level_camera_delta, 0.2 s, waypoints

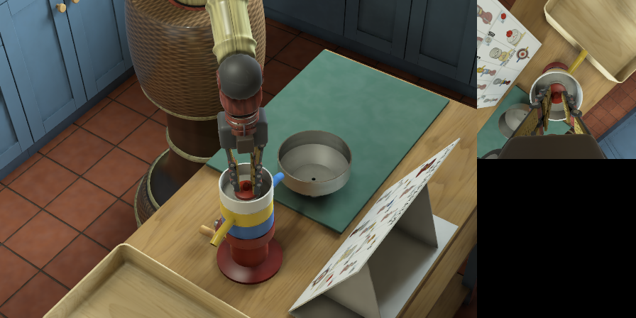R -34 1190 1106, 0 100 1, -99 0 -12, 24. Camera 1444, -3 71 70, 100 4 0

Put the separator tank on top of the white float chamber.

R500470510500501501503
